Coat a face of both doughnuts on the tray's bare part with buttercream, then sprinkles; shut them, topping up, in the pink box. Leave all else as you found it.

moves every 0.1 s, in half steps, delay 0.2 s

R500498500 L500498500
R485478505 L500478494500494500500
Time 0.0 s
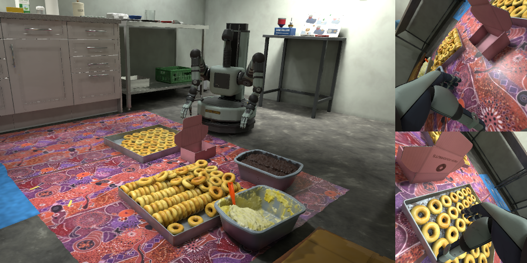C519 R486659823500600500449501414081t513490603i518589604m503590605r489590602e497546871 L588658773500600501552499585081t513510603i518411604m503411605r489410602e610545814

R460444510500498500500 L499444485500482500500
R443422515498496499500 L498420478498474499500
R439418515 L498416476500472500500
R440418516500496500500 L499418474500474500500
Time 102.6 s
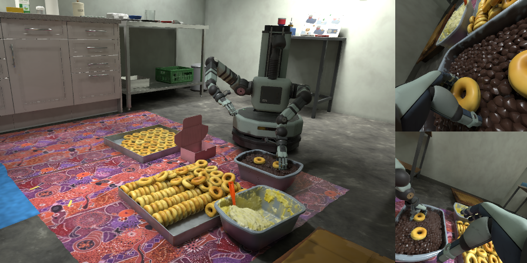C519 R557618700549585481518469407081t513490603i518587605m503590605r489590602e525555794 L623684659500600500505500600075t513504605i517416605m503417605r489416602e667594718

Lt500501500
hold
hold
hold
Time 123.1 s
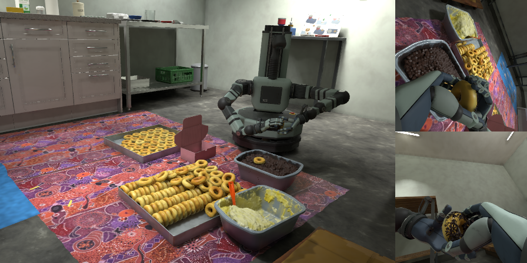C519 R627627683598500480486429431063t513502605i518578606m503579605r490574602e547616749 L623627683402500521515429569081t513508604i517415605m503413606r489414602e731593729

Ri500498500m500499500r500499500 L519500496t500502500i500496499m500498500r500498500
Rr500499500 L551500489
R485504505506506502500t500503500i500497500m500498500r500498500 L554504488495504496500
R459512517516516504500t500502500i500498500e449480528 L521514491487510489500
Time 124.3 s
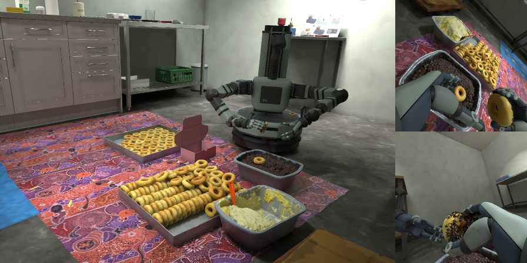C519 R603635691586522454468453418061t513502604i518576605m503576605r490572602e527605764 L626635680411526537518446582081t512510603i517411604m503410606r489410602e727590727

R435520525527524508500 L480520497480518484500
R436520523529524509500 L478520496479516483500
R436520523529526509500 L478520496479516483500
R436520523527526508500 L480522497479516481500
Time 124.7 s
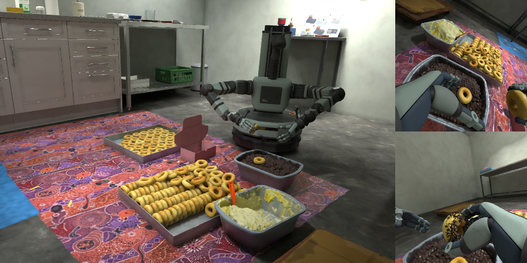C519 R589640696575537446456467416062t513502604i518576605m503576605r490572602e519599775 L622640679420542543524456587081t512510603i517411604m503410606r489410602e720587723

R436520523527524508500 L480522497479518483500
R436520523528524511500 L480522497479518483500e467496490
R436520521528524511500 L479522499479516483500e466498489
R436520521529526509500 L478520496479516483500
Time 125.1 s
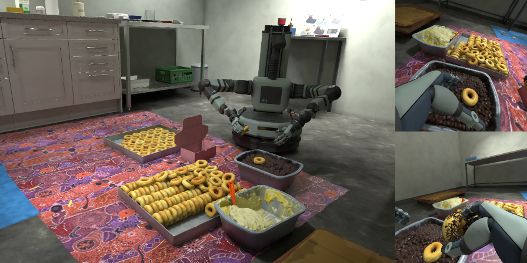C519 R575644700562553442443480420062t513502604i518576605m503576605r490572602e514593786 L618645678432559544530467589081t512510603i517411604m503410606r489410602e713585720

R436520521529526509500e497474525 L478522496479518483500
R436522523528526511500e500472517 L479524499479518483500
R436522523528524511500 L479522499479516483500
R435520520529524509500 L479522499479516483500
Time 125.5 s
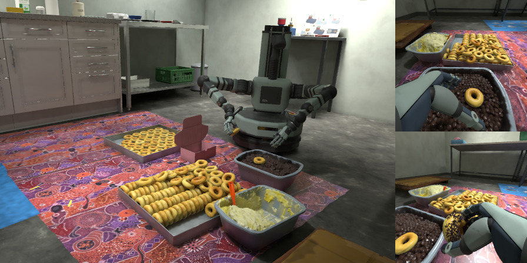C519 R561649705547569445430491429062t513502604i518576605m503576605r490572602e512587794 L614651678446573542539477589081t512510603i517411604m503410606r489410602e705584718

R435522520529526509500 L477522498480516484500
R434522522528526511500 L477522498479516483500
R436522523528526511500 L479522499479518483500
R435522520529526509500 L478522500479518483500
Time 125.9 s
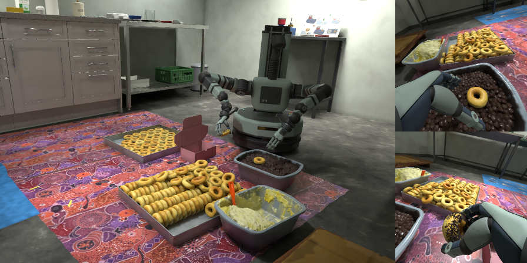C519 R547654709533582452418499442062t513502604i518576605m503576605r490571602e514580792 L611656677460584535547486587081t512510603i517411604m503410606r489410602e696582717

R435522520531526509500 L479522499479516483500
R436522521530524511500 L478524500479516483500
R436522521528524511500 L478524500479516483500
R436524521527526508500 L478524500480518484500
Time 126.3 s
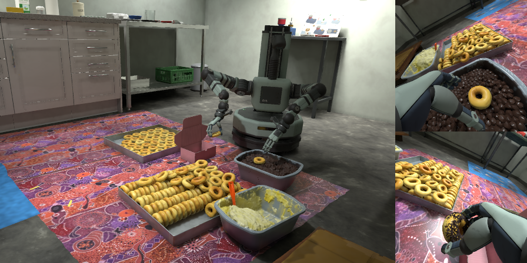C519 R533658714519592466409503459062t513502604i518576605m503576605r490571602e518574786 L607661676475593525557493582081t512510603i517411604m503410606r489410602e687581717

R436522521529526509500 L478524500480518484500
R435522520528524511500e517506461 L479526499479516483500
R435522520528524511500 L479524499479516483500
R436524521527526508500 L478524500479518483500
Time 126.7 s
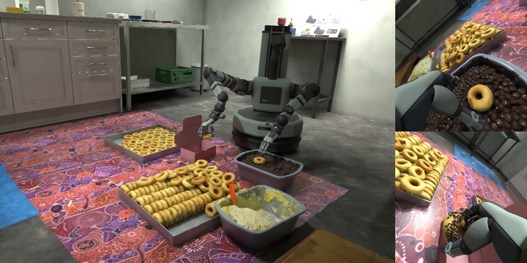C519 R519663719507598483403503477062t513502604i518576605m503576605r490571602e522571778 L603666676489598513566498575081t512510603i517411604m503410606r489410602e678581717

R451518516521520506500 L483518500483514487500
R476510508 L491508501492506493500
hold
R501500498499500502500 L500500500
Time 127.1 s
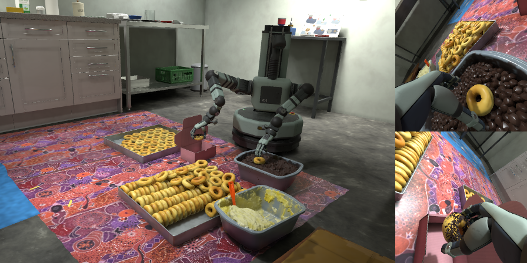C519 R507667723501600500400501493062t513502604i518576605m503576605r490571602e526574770 L600670675500600501574500567081t512510603i517411604m503410606r489410602e669582719

hold
hold
R485542518 L495518502
R469582535 L490534503
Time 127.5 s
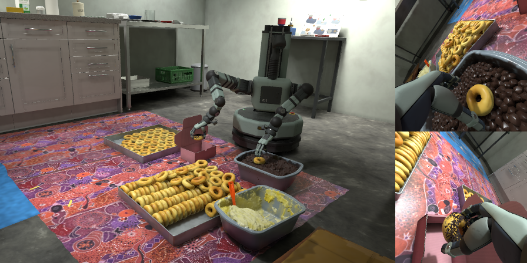C519 R507667723500600500400500493062t513502604i518576605m503576605r490571602e526574770 L600670675500600500574500567081t512510603i517411604m503410606r489410602e669582719

R465600540 L490538503
R474592529500500500500 L494528500
R485588516 L497526501
R495580507 L500522500
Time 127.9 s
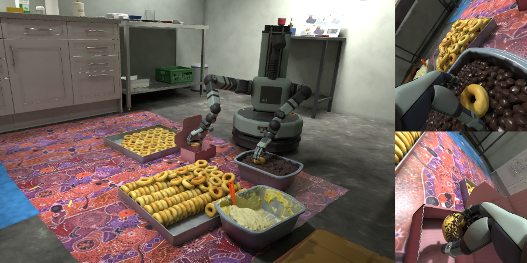C519 R502681728500600500400500493062t513502604i518576605m503576605r490571602e523582770 L598676675500600500574500567081t512510603i517411604m503410606r489410602e666586719

R499570502 L500522500
R500560500 L500522500
R501546498 L500522500
R500534500 L500520500
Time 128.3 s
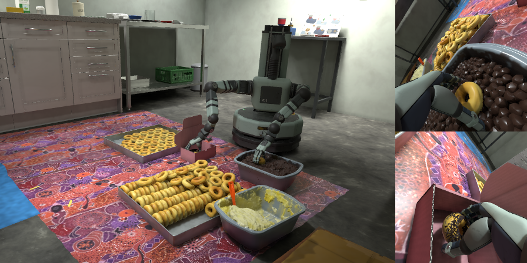C519 R500700731500600500400500493062t513502604i518576605m503576605r490571602e525593766 L598681675500600500574500567081t512510603i517411604m503410606r489410602e665590719

R500518500 L500512500
hold
hold
Lt500497501i500504501m500502499r500502500
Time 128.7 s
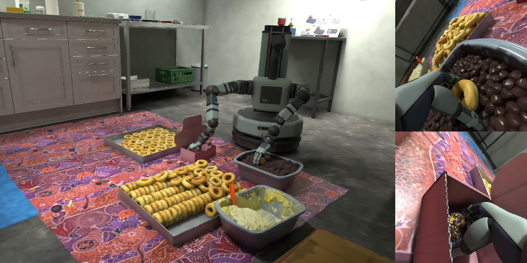C519 R500705731500600500400500493062t513502604i518576605m503576605r490571602e526599763 L598684675500600500574500567081t512511603i517411604m503410606r489410602e665593719

Rt500499501i500502500m500502500r500503500 Lt500493501i500508501m500505499r500505500
Rt500495501i500505500m500505500r500509500 Lt500490501m500508500r500508500
R500502500t500493500i500508500m500507500r500511500 Lt500489501i500506500m500510500r500510500
Rm500506500r500510500 Li500505500m500506501r500505500
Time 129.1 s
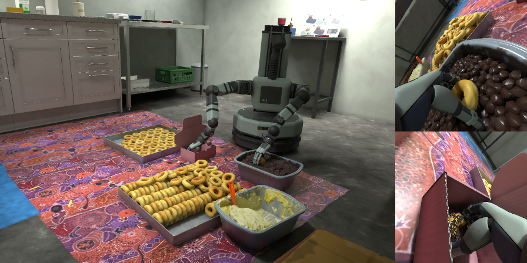C519 R500705731500600500400500493064t513500605i518577605m503577605r489573602e526598763 L598684675500600500574500567079t512507604i517417605m503414605r489414602e665593719

Li500506500m500506500r500505500
Lt500504500i500502501m500501501r500505500
Lt500502500i500504501m500503500r500507500
R500498500 L500498500t501500500i500505500m500503500r500506500
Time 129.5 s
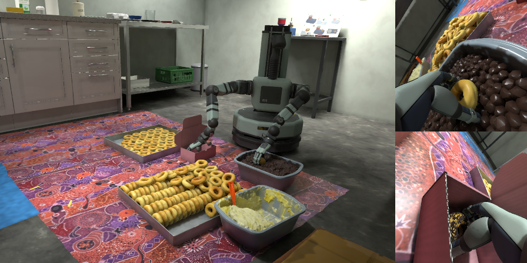C519 R500705731500600500400500493077t513495605i518585605m503584606r489584602e526599763 L598684675500600500574500567065t512499605i517422605m503421605r489422602e665593719

R500476500e489484513 L500488500
R500450500 L500476500e507484498
R500422500 L498460499r500502500e509474499
R501402498t500499500i500501500m500502500r500502500 L498448499t500497500i500502500m500502500r500502500e515464501
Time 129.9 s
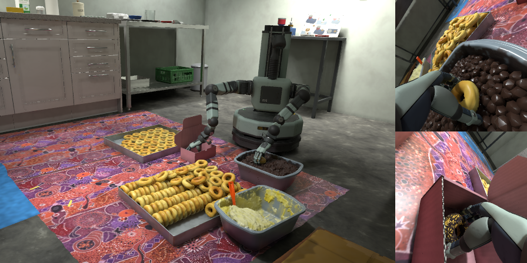C519 R500702731500600500400500493077t513494604i518585605m503584606r489584602e526597764 L598683675500600500574500567064t513502605i517426605m503424605r489428602e665592719

R506394496 L498432499r500502500
R513396488t500498500i500501500r500502500 L500420500i500502500r500502500
R526400476t500496499i500503499m500504500r500504500 L497412501t500497500i500503500m500501500r500503500
R535410469i500503499 L498418499m500501500
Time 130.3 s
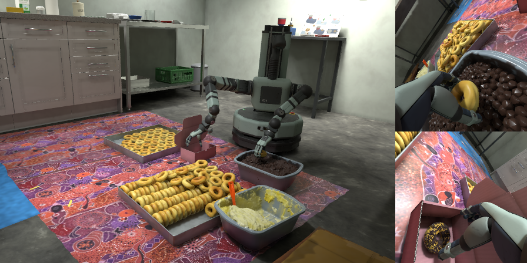C519 R501681730500600500400500493080t513493604i518586605m503586606r489586602e522584771 L598671675500600500574500568062t513500605i517426605m503426605r489429602e667585719

R526446478 L500448500t500497500i500503500m500502500
R508482490 Li500503500r500503500
L500500500
Lm500501500r500503500
